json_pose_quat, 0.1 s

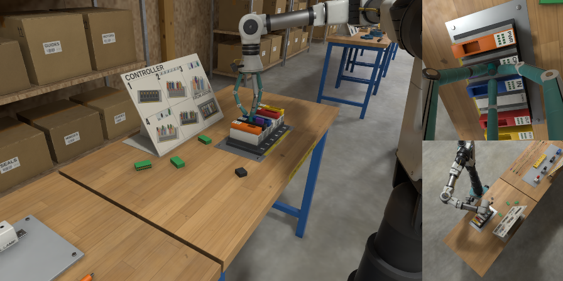R 378 -494 982, -9 10 -99, 42 -90 -12, 18, tips 0 -15 200, 13 8 200, -13 8 199. Base. Camera 288 504 1398, 20 -86 -48, -97 -24 2
{"arm": {"position": [0.378, -0.494, 0.982], "rotation": [0.056, -0.974, -0.216, 0.032], "gripper": 0.018, "thumb": [0.000, -0.015, 0.200], "index": [0.013, 0.008, 0.200], "middle": [-0.013, 0.008, 0.199]}, "base": [0.000, 0.000, 0.000]}

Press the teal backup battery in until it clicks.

{"arm": {"position": [0.377, -0.494, 0.974], "rotation": [0.058, -0.974, -0.216, 0.033], "thumb": [0.000, -0.016, 0.199], "middle": [-0.013, 0.007, 0.199]}}
